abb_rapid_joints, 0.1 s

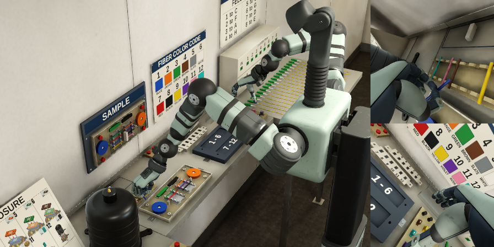R joints 160 64 30 135 58 10 -29, 428 -291 178, 0 1 -100, 100 0 0, 81, tips 13 -10 103, 18 89 104, 3 90 105, -11 90 102. L joints 122 -1 9 99 43 -3 58, 531 292 36, 2 4 -100, -45 -89 -4, 0, tips 14 -33 91, 16 -46 92, 5 -37 57, -9 -34 51. Torso joints 793. Base. Camera -364 1410 1194, 46 -72 -52, -85 -52 -2
T_ROB_R: MoveAbsJ [160.3,63.6,29.9,135.0,58.5,9.6,-28.8], vmax, fine, tool0;
T_ROB_R: g_MoveTo 80.6;
T_ROB_R: Set_thumb [12.5,-10.3,103.3];
T_ROB_R: Set_index [17.8,89.0,104.3];
T_ROB_R: Set_middle [3.3,89.6,105.3];
T_ROB_R: Set_ring [-10.6,89.9,102.2];
T_ROB_L: MoveAbsJ [121.6,-1.1,9.4,99.0,43.4,-3.5,57.9], vmax, fine, tool0;
T_ROB_L: g_MoveTo 0.0;
T_ROB_L: Set_thumb [14.3,-32.8,90.6];
T_ROB_L: Set_index [16.2,-45.6,92.2];
T_ROB_L: Set_middle [5.4,-36.9,56.9];
T_ROB_L: Set_ring [-8.6,-34.0,51.3];
Set_torso [793.2];
Set_base [0.0,0.0,0.0];

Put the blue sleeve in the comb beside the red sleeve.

T_ROB_R: MoveAbsJ [160.1,63.4,30.0,134.9,58.3,9.6,-28.8], vmax, fine, tool0;
T_ROB_L: MoveAbsJ [126.6,-0.1,8.3,113.0,35.4,13.2,47.5], vmax, fine, tool0;
T_ROB_L: Set_thumb [15.3,-37.4,88.4];
T_ROB_L: Set_index [16.0,-42.0,89.4];
T_ROB_L: Set_middle [5.4,-36.9,55.2];
T_ROB_L: Set_ring [-8.6,-34.0,50.4];
